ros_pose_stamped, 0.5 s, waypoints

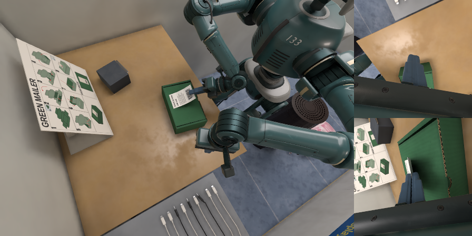R 415 -14 121, 72 -38 -59, -62 5 -78, 0. L 502 260 230, 1 0 -100, 86 -50 0, 0. Base. Camera 683 326 766, -22 -35 -91, -92 39 7
right_pose: {position: {x: 0.4152, y: -0.0140, z: 0.1214}, orientation: {x: -0.550, y: 0.701, z: -0.413, w: 0.186}}
right_gripper: {position: 0.0003}
left_pose: {position: {x: 0.5023, y: 0.2602, z: 0.2296}, orientation: {x: -0.867, y: -0.498, z: -0.003, w: 0.001}}
left_gripper: {position: 0.0000}
base: {forward: 0.0000, left: 0.0000, turn_left: 0.000}

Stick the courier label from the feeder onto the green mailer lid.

right_pose: {position: {x: 0.4103, y: -0.0140, z: 0.1000}, orientation: {x: -0.550, y: 0.702, z: -0.412, w: 0.185}}
right_gripper: {position: 0.0004}
left_pose: {position: {x: 0.5023, y: 0.2601, z: 0.2292}, orientation: {x: -0.867, y: -0.498, z: -0.003, w: 0.001}}
